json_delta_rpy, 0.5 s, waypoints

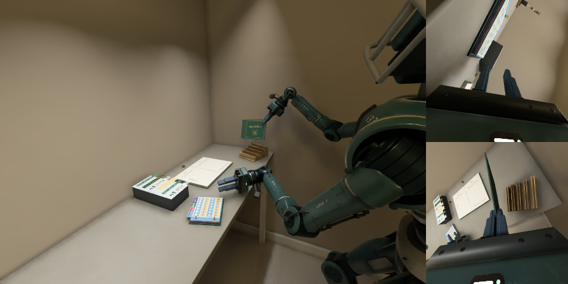R 640 -294 251, 56 30 -77, 5 -94 -34, 2. L 570 177 64, 54 83 -11, -17 24 96, 30. Base. Camera 67 713 510, 67 -67 -31, -72 -70 -5

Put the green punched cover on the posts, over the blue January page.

{"right": {"position": {"x": -17.8, "y": 129.7, "z": 21.5}, "rotation": {"roll": 27.2, "pitch": 5.1, "yaw": 16.7}, "grip": 0.00}, "left": {"position": {"x": -32.5, "y": -47.8, "z": 103.0}, "rotation": {"roll": 7.0, "pitch": -1.4, "yaw": -24.0}}}
